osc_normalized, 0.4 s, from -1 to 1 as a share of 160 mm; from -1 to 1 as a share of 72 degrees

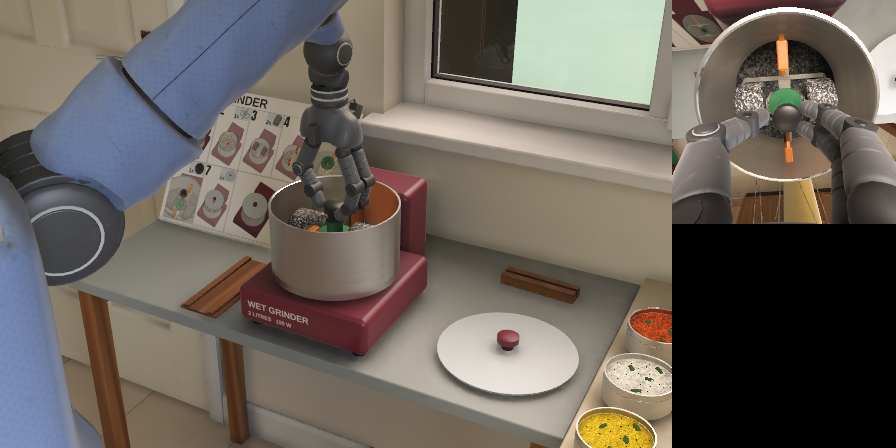R 413 -726 211, 0 -1 -100, -90 -45 1, 38, tips 0 -31 176, 15 29 178, -15 29 178. Base. Camera -814 -158 867, 81 -38 -46, -43 -90 -2

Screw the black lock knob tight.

[-0.008, 0.007, 0.000, 0.005, 0.004, 0.575, 0.53, 0.000, 0.013, 0.001, 0.000, -0.010, 0.000, 0.000, -0.011, 0.005, 0.000, 0.000, 0.000]
